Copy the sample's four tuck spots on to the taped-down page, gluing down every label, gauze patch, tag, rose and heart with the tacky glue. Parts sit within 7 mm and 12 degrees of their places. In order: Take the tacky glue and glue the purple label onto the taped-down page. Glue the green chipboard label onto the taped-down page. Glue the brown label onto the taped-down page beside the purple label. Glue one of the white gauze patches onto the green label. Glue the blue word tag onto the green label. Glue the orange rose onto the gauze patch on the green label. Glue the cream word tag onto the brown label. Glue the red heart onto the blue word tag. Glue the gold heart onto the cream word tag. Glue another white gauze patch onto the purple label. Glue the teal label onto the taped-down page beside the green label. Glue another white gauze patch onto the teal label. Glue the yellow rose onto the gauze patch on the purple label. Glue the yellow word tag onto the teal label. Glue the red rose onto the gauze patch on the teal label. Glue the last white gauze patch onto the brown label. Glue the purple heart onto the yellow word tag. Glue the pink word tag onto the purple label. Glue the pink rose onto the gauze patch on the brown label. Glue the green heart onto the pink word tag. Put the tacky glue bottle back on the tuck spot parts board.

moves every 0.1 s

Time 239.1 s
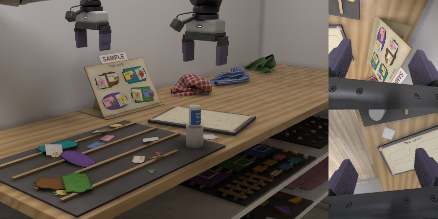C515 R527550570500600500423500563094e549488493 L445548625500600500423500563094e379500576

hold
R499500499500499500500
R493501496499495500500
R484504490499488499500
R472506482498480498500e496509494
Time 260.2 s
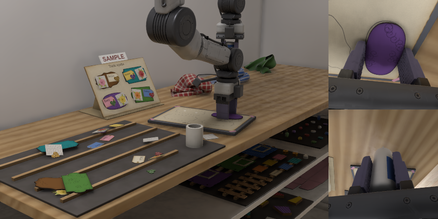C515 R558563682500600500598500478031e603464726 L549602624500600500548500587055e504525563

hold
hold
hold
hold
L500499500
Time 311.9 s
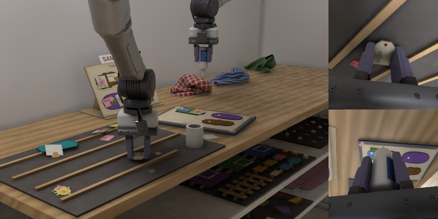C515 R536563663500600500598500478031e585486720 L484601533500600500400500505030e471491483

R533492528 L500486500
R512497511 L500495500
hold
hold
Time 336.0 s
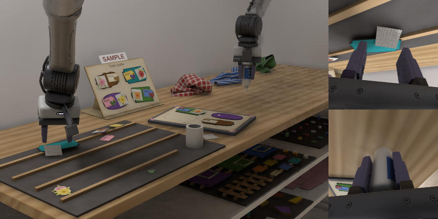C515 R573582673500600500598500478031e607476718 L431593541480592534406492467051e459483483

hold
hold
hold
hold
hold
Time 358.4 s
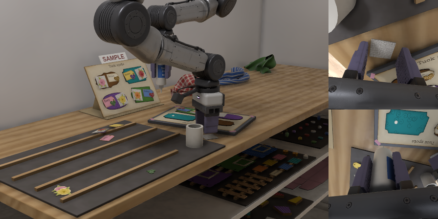C515 R496569623500600500598500478031e547513686 L529600581500600500466500594048e476520529

R501500500
hold
hold
hold
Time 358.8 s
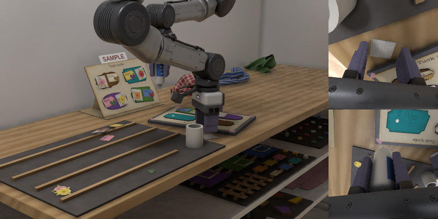C515 R496569623500600500598500478031e547513686 L530600581500600500466500594048e476520529

R500501500
R499502500
hold
hold
hold
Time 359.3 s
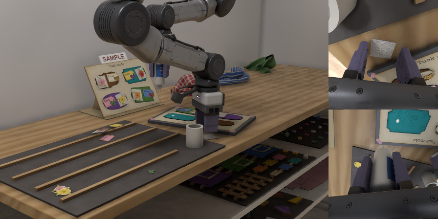C515 R496570623500600500598500478031e546513686 L530600581500600500466500594048e476520529

R475489495 L500505500
R448479489 L500510500
R429477485 L498513499
R430484485 L499512499
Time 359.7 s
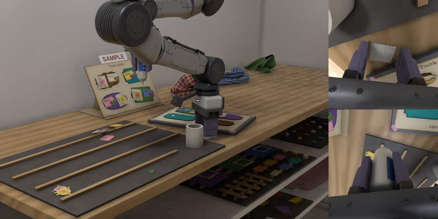C515 R479564619500600500598500478031e533511680 L529603580500600500466500594048e477520530

R433492485 L502510500
R437496487 L501507501
R459499492 L499504500
R484499497
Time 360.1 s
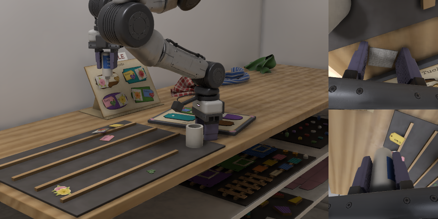C515 R455561614501600500598499478031e516506667 L530606581500600500466500594048e478521531

hold
hold
R492503498500500500507 L500502499500500500497
R484506497
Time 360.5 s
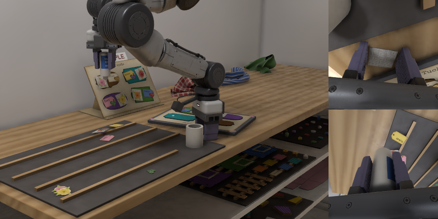C515 R454562614500600500598500478031e515505667 L530606581500600500466500594048e478521531

R486504497
L500502500500500500497
R500500500
L500502500500500500497
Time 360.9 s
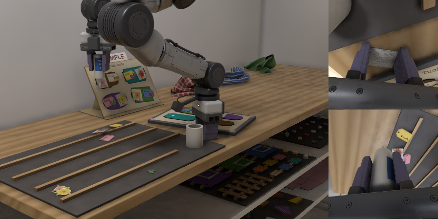C515 R450563613500600500598500478031e513504664 L530606580500600500466500594042e478521531

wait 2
L500502500500500500497
L500501500
L500497500
L500491500
L500484500
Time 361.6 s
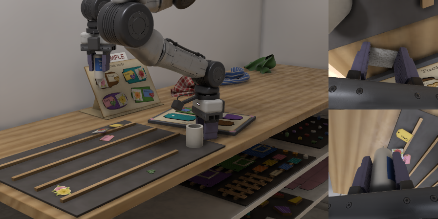C515 R450563613500600500598500478031e513504664 L530604581500600500466500594042e477521530

L499481500e492497497
L500487500
L500495500
hold
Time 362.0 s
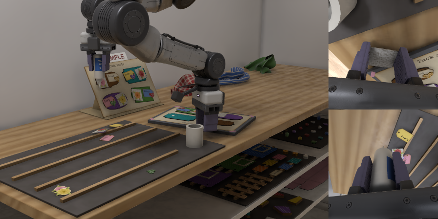C515 R450563613500600500598500478031e513504664 L530599581500600500466500594042e475520529

hold
L498495502500492500500
L497489506500483500500
L493486514500471500500
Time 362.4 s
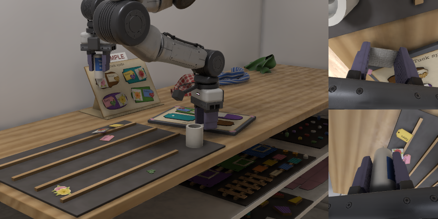C515 R450563613500600500598500478031e513504664 L529597581500600500456500590042e476520528

L490486523499461500500
L487488529499456499500
L486492530499455499500e517504502
L485495530499455500500
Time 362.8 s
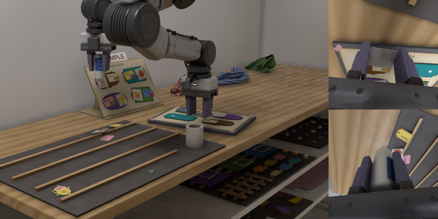C515 R450563613500600500598500478031e513504664 L524592592501600499414502550042e482521526

L485497531499455500500
L485499531499456500500
L485500531499456501500
L485502531499456501500
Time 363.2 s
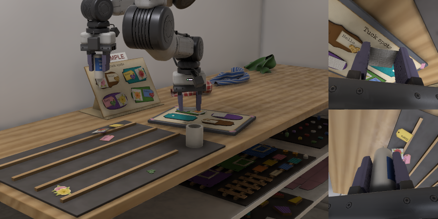C515 R450563613500600500598500478031e513504664 L518592604502600498401502489042e492523530

L485503530499456500500
L485506530499456500500e524504522
L485508530499456501500e524503526
L487511528499456501500e524502527
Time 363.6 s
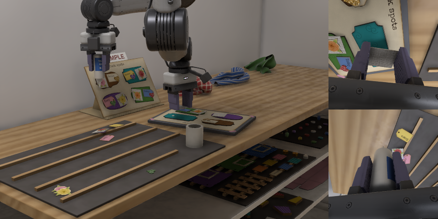C515 R450563613500600500598500478031e513504664 L512594617503600498426501433042e503525539

L489514524498459501500
L492514515499469501500
L496512508499479500500
L499510501500490500500
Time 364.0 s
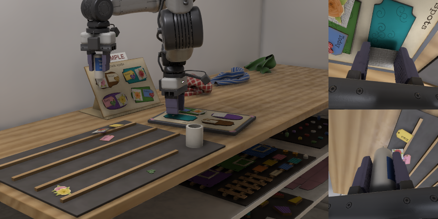C515 R450563613500600500598500478031e513504664 L508599624504600497464499407042e510525548

L499509501
L500507500
L500504500
L500502500500500500500
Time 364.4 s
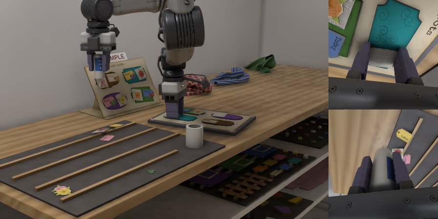C515 R450563613500600500598500478031e513504664 L508602624504600498467499406042e511525549

hold
hold
L500500500
hold
hold
hold
L500500500500500500507
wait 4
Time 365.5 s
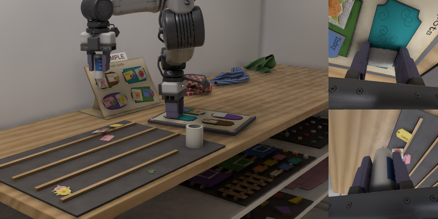C515 R450563613500600500598500478031e513504664 L508602624503600498467499406048e511525549

hold
L500498500
L500493500
L499489496500501500500
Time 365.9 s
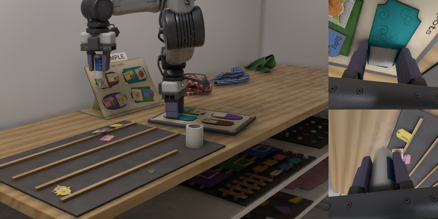C515 R450563613500600500598500478031e513504664 L508601624504600498467499406049e511525549

L495486489500503500500
L489485475500505500500
L479486457501508501500
R504500500 L474489441501510501500
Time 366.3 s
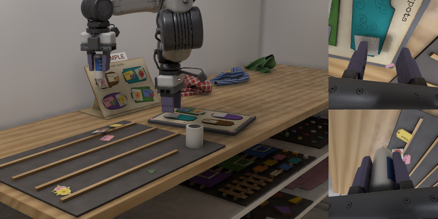C515 R450563613500600500598500478031e513504664 L504595615503600498461500408049e508524537

R516500501 L470492435501512501500e472487437
R534501505 L471493436501512500500e469482438
R553503509 L470495436501511500500e468477441
R567504510 L471497436501511501500e470473444
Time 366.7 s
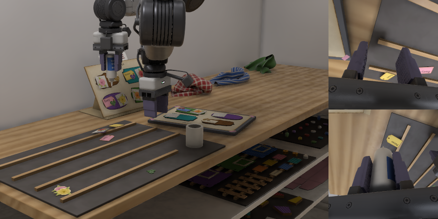C515 R463563615500600500598500478031e521508671 L492592588502600500446501416049e497517512

R573505511 L471498435500512501500e469469447
R574507511 L471498436500512501500e469465451
R573508511 L470498436501511501500
R573510511 L470499436501511501500
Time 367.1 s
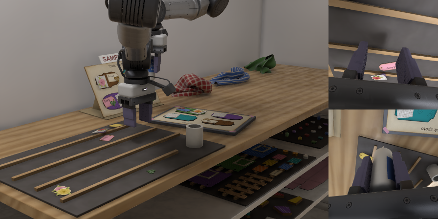C515 R492566619500600500598500478031e543513683 L480591562501600500433501426049e484503491

R573512511 L470500436501511501500
R572514511 L470501436500512501500
R571517510 L471501435500512501500
R568522510 L471502436501511501500
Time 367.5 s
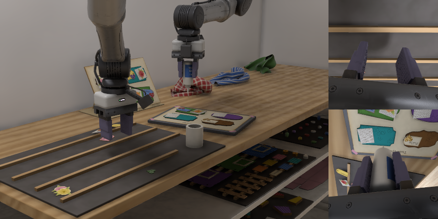C515 R522571624500600500598500478031e565513692 L468591536499600501422500438049e473486478

R564530510 L471503436501511501500
R552533508 L471504436500511501500
R532530505 L471504436500511501500
R514524502 L471506437500511501500
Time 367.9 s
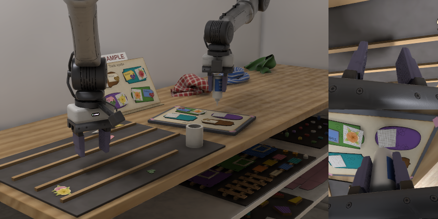C515 R543583627500600500598500478031e581511694 L457593510499600502413500451049e464473474

R504519501 L470508438500511502500
R501514500 L475511447500510501500
L483512462500508501500
R499499500 L489510479500505501500
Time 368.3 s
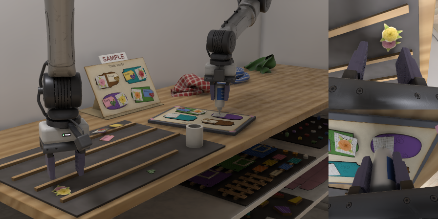C515 R544589627500600500598500478031e581512692 L446596488497600503407498463049e457470476

R497493500 L497506491
R497489499
R497492500
hold
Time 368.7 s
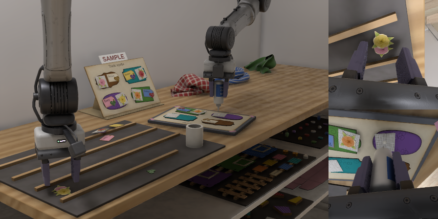C515 R543586627500600500598500478031e581511693 L445598486497600503406498465049e457471477

hold
hold
R484498494500500500504e485504496 L500505499501502500495
R469497488 L500510498501503500500
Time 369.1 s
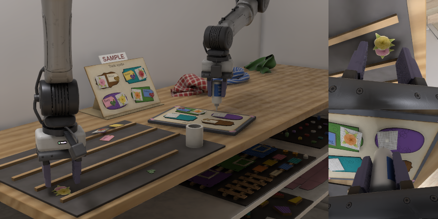C515 R539586625500600500598500478031e579512693 L446599486497600504406499467049e456471477

R458497485 L499513499
R460500486 L500512500500501500500
R461502487 L500510501
R462504487 L499507500
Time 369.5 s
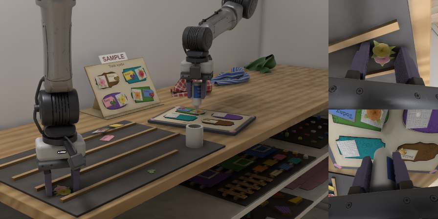C515 R523586620500600500598500478031e567516686 L445604486497600504405498468044e456476480

R475502491
L500501500
R501500501
hold
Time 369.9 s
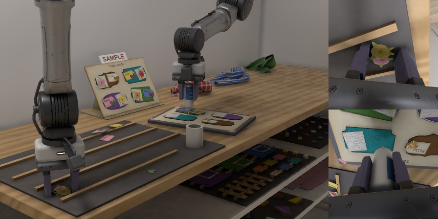C515 R518587618500600500598500478031e562517683 L445604485497600504405498468043e455477481

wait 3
R501499501
hold
hold
R500500500
hold
R500503500500500500507 L501501501500500500497
